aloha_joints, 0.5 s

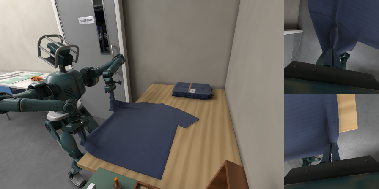R joints 120 53 -124 106 -81 70 41, 479 -264 859, 15 2 -99, 12 -99 0, 5. L joints 124 49 -114 132 -75 78 92, 331 172 890, 5 2 -100, 26 -97 -1, 3. Torso joints 265. Base. Camera 1112 -658 1402, -47 79 -40, 87 49 -6
[2.165, 0.849, -1.987, 2.307, -1.304, 1.370, 1.614, 0.03, 2.089, 0.920, -2.161, 1.846, -1.417, 1.216, 0.715, 0.04, 0.265, 0.000, 0.000, 0.000]

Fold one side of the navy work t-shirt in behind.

[2.183, 0.808, -1.924, 2.053, -1.172, 1.496, 1.414, 0.01, 2.072, 0.833, -2.120, 1.682, -1.311, 1.301, 0.621, 0.06, 0.265, 0.000, 0.000, 0.000]
